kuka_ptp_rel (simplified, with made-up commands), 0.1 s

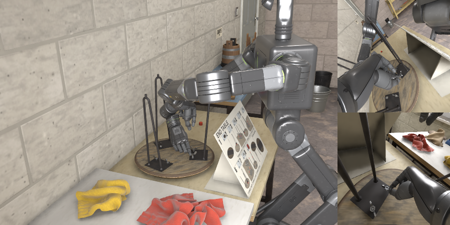R joints 48 25 -69 75 95 -73 -54, 371 -42 59, -33 -3 -94, -12 99 2, 0, tips 15 37 125, 17 51 125, 6 44 68, -10 41 61, -21 40 55. L joints 96 34 -110 99 134 -56 -69, 362 46 234, -11 -2 -99, 44 90 -7, 7, tips 15 -31 124, 16 -63 125, 6 -43 74, -10 -40 66, -21 -40 60. Torso joints 333. Base. Camera 381 1360 818, 5 -93 -37, -100 -4 -4

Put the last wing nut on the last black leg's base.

R: PTP_REL {A1 -0.08, A2 -0.04, A3 -0.01, A4 -0.13, A5 -0.03, A6 0.05, A7 -0.13}
R: GRIP(0.3)
